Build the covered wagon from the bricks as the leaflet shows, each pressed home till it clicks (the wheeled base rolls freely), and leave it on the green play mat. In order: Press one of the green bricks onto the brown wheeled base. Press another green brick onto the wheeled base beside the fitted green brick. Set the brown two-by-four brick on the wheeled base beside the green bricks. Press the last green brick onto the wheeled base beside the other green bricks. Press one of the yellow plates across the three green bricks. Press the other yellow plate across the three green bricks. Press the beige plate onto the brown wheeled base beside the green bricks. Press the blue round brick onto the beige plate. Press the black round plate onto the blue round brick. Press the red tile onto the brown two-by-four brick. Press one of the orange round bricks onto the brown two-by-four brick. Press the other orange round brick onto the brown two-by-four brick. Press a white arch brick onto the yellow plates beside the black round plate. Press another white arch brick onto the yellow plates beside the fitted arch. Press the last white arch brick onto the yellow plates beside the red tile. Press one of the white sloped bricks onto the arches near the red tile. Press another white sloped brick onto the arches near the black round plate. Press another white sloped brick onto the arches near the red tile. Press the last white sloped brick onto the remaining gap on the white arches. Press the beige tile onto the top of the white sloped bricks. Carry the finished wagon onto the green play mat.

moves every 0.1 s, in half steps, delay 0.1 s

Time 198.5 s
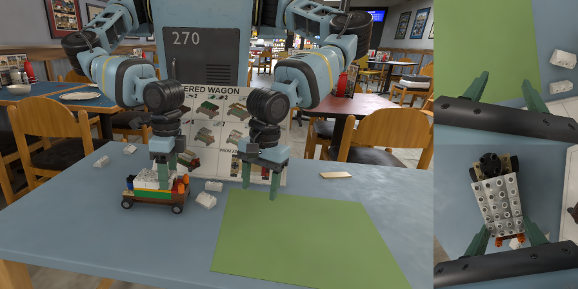C523 R471584388500600500514500599063e411510432 L528588383500600500422500562065e584496422

R498524500500498500500
R498530500
R496528501
hold
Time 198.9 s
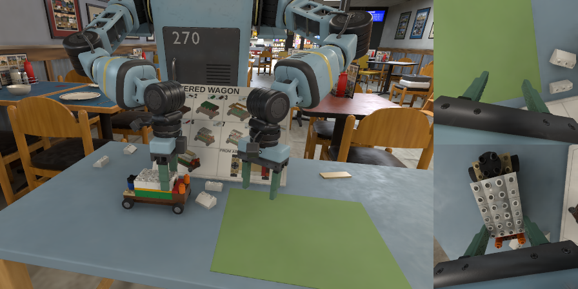C523 R472584388500600500514500599063e412511432 L528587383500600500422500562065e584496422

hold
hold
R492516502
R492504502500500502516
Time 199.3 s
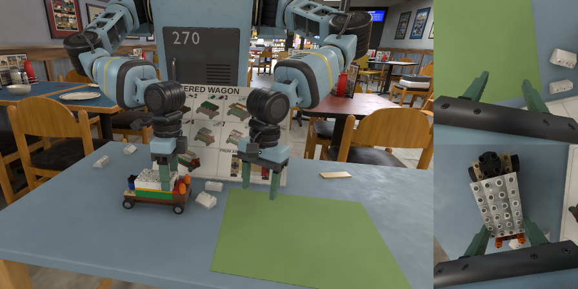C523 R472585388501600500514500599063e411511432 L528588383500600500422500562065e584496422

R496502501
hold
hold
R500496502
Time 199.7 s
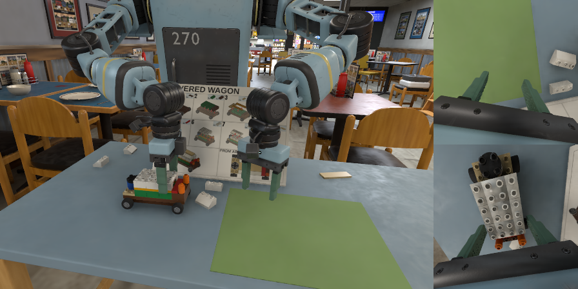C523 R471585388500600500514500599079e411511432 L528587382500600500422500562065e584496422

R500488500
R498476500
R500468500
R495466505500496500460
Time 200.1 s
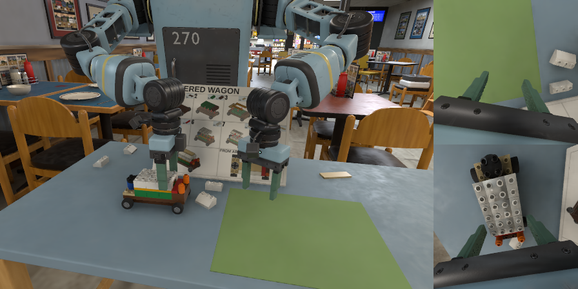C523 R471581388500600500514500599079e409509431 L528587382500600500422500562065e584496422

R475474519500484500460
R450486538502468500460 L496502501
R426498557502454500465 L474498505
R409502569502444500500 L447496510
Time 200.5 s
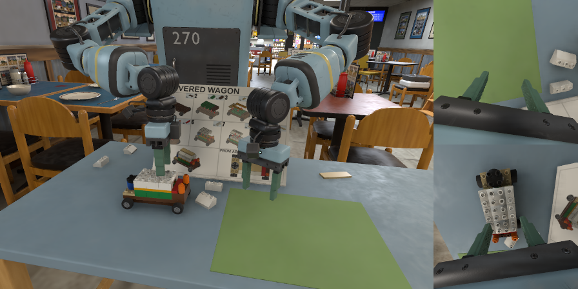C523 R464576394500600500497500600040e396506434 L528588383500600500421500562065e583496422

R404506574502440500500 L414498517e441502479
R405510576500438500500 L392506523
R407514575500438500500 L394512521
R407518575502438500500 L410520520
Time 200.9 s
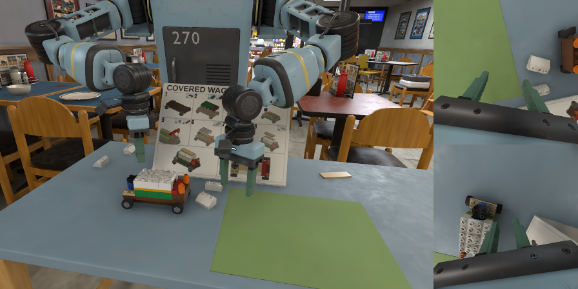C523 R444578410500600499454501589027e375503445 L508588387500600500422500562065e568498418

R406520573502438500500 L431522513
R406524573502438500500 L455522511
R408526573502438500500 L478512504
R410528571502438500500
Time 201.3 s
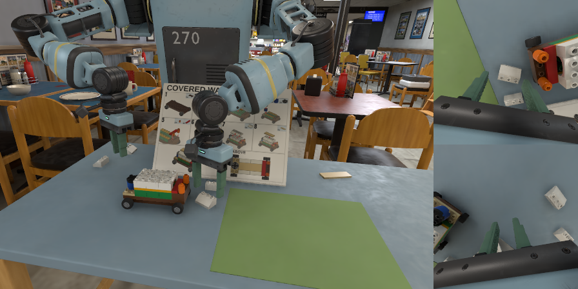C523 R426581423500600500423500563027e362499457 L496591389500600500422500562065e559501417

R420530562500446500500
R431530554500452500500e464480556
R451524540500464500500e477484537
R465518527500474500500
